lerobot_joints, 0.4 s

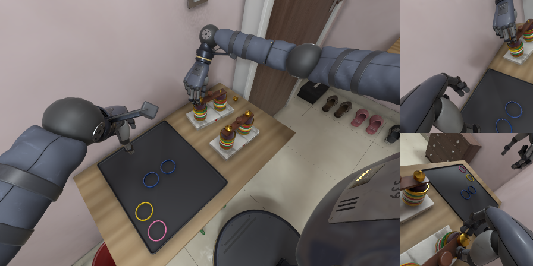R joints 67 15 -54 42 90 -90 -88, 622 -111 133, 0 0 -100, -31 95 0, 28, tips 15 25 124, 24 68 126, 6 68 125, -10 41 66, -21 39 60. L joints 92 59 -93 114 70 -57 36, 540 199 253, 0 0 -100, -90 43 0, 64, tips 15 -7 124, 24 -86 126, 6 -86 126, -10 -40 66, -21 -38 59. Torso joints 751. Base. Camera 209 222 645, 45 -35 -82, -65 -76 -3
{"right_j1.pos": 66.6, "right_j2.pos": 14.9, "right_j3.pos": -54.2, "right_j4.pos": 42.1, "right_j5.pos": 90.4, "right_j6.pos": -90.2, "right_j7.pos": -88.2, "right_grip.pos": 29, "right_thumb_x.pos": 15.1, "right_thumb_y.pos": 25.0, "right_thumb_z.pos": 124.2, "right_index_x.pos": 24.2, "right_index_y.pos": 68.1, "right_index_z.pos": 125.7, "right_middle_x.pos": 5.8, "right_middle_y.pos": 68.3, "right_middle_z.pos": 125.4, "right_ring_x.pos": -9.6, "right_ring_y.pos": 40.6, "right_ring_z.pos": 66.2, "right_little_x.pos": -21.4, "right_little_y.pos": 39.2, "right_little_z.pos": 59.5, "left_j1.pos": 91.5, "left_j2.pos": 59.3, "left_j3.pos": -92.6, "left_j4.pos": 113.9, "left_j5.pos": 69.6, "left_j6.pos": -56.8, "left_j7.pos": 35.7, "left_grip.pos": 67, "left_thumb_x.pos": 14.8, "left_thumb_y.pos": -7.0, "left_thumb_z.pos": 124.5, "left_index_x.pos": 23.5, "left_index_y.pos": -86.3, "left_index_z.pos": 125.6, "left_middle_x.pos": 6.3, "left_middle_y.pos": -86.2, "left_middle_z.pos": 125.7, "left_ring_x.pos": -9.8, "left_ring_y.pos": -40.2, "left_ring_z.pos": 65.7, "left_little_x.pos": -21.2, "left_little_y.pos": -38.5, "left_little_z.pos": 59.1, "t1.pos": 751.2, "forward.pos": 0.0, "left.pos": 0.0, "turn_left.pos": 0.0}

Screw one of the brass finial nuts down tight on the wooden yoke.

{"right_j1.pos": 66.5, "right_j2.pos": 14.9, "right_j3.pos": -54.2, "right_j4.pos": 42.2, "right_j5.pos": 90.4, "right_j6.pos": -90.1, "right_j7.pos": -88.0, "right_grip.pos": 17, "right_thumb_x.pos": 15.1, "right_thumb_y.pos": 30.0, "right_thumb_z.pos": 124.3, "right_index_x.pos": 23.8, "right_index_y.pos": 59.3, "right_index_z.pos": 125.8, "right_middle_x.pos": 6.2, "right_middle_y.pos": 61.9, "right_middle_z.pos": 125.4, "right_ring_x.pos": -9.7, "right_ring_y.pos": 40.6, "right_ring_z.pos": 65.8, "right_little_x.pos": -21.2, "right_little_y.pos": 39.2, "right_little_z.pos": 59.5, "left_j1.pos": 91.5, "left_j2.pos": 59.3, "left_j3.pos": -92.6, "left_j4.pos": 114.0, "left_j5.pos": 69.6, "left_j6.pos": -56.9, "left_j7.pos": 35.8, "left_grip.pos": 67, "left_thumb_x.pos": 14.4, "left_thumb_y.pos": -7.3, "left_thumb_z.pos": 124.5, "left_index_x.pos": 23.5, "left_index_y.pos": -86.5, "left_index_z.pos": 125.6, "left_middle_x.pos": 6.3, "left_middle_y.pos": -86.4, "left_middle_z.pos": 125.8, "left_ring_x.pos": -10.2, "left_ring_y.pos": -40.2, "left_ring_z.pos": 65.3, "left_little_x.pos": -20.4, "left_little_y.pos": -38.6, "left_little_z.pos": 58.3, "t1.pos": 751.2, "forward.pos": 0.0, "left.pos": 0.0, "turn_left.pos": 0.0}
